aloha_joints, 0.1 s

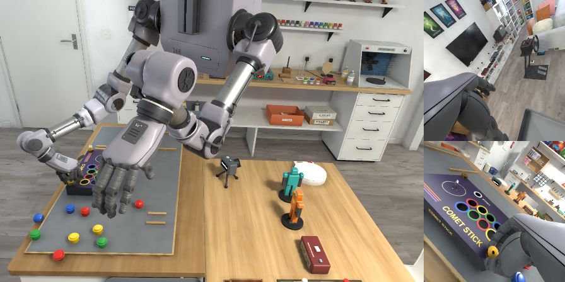R joints 20 15 56 34 -108 -147, 368 -365 952, 0 0 -100, -76 65 0, 18, tips 15 29 124, 22 63 125, 5 63 125, -11 40 65, -27 38 59. L joints 40 -3 105 -3 -108 -1, 589 256 1362, 0 0 -100, -100 0 0, 96, tips 15 12 123, 26 -105 124, 5 -106 125, -16 -106 122, -40 -102 103. Torso joints 747. Base. Camera 882 625 1723, -73 -48 -48, -58 81 7
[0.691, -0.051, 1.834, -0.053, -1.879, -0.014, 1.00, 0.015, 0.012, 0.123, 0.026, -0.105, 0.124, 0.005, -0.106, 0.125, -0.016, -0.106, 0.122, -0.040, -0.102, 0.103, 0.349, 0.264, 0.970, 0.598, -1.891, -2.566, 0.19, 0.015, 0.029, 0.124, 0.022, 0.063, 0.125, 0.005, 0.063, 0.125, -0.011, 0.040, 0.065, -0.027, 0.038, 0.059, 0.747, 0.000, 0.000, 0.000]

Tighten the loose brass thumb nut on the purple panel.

[0.691, -0.051, 1.834, -0.053, -1.879, -0.014, 1.00, 0.015, 0.012, 0.123, 0.026, -0.105, 0.124, 0.005, -0.106, 0.125, -0.016, -0.106, 0.122, -0.040, -0.102, 0.103, 0.348, 0.266, 0.972, 0.606, -1.889, -2.557, 0.03, 0.017, 0.045, 0.119, 0.021, 0.054, 0.122, 0.005, 0.057, 0.122, -0.011, 0.040, 0.062, -0.027, 0.038, 0.056, 0.747, 0.000, 0.000, 0.000]
